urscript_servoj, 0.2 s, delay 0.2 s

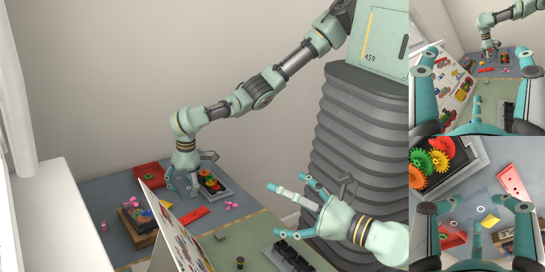R joints 45 10 -30 51 62 -108 13, 591 -203 46, 0 0 -100, 79 61 0, 63, tips 0 -39 146, 34 19 146, -34 20 146. L joints 37 58 -74 97 1 35 136, 483 156 232, 44 -90 -7, -87 -44 23, 142, tips 0 82 147, 71 -41 147, -71 -41 147. Torso joints 447. Base. Camera 895 666 723, -34 -81 -47, -92 38 1
servoj([0.7880, 0.1742, -0.5206, 0.8829, 1.0781, -1.8845, 0.2196]) # right
rq_move(143) # right
set_thumb([0.000, -0.039, 0.146]) # right
set_index([0.034, 0.019, 0.146]) # right
set_middle([-0.034, 0.020, 0.146]) # right
servoj([0.6466, 1.0170, -1.2883, 1.6964, 0.0261, 0.6056, 2.3769]) # left
rq_move(0) # left
set_thumb([0.000, 0.082, 0.147]) # left
set_index([0.071, -0.041, 0.147]) # left
set_middle([-0.071, -0.041, 0.147]) # left
set_torso([0.447])
set_base([0.000, 0.000, 0.0000])

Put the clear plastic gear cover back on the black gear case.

servoj([0.5587, 0.2805, -0.4175, 1.4679, 1.3712, -2.3941, 0.6370]) # right
rq_move(169) # right
set_thumb([0.000, -0.024, 0.142]) # right
set_index([0.015, 0.008, 0.140]) # right
set_middle([-0.016, 0.009, 0.140]) # right
set_base([0.000, 0.000, 0.0001])
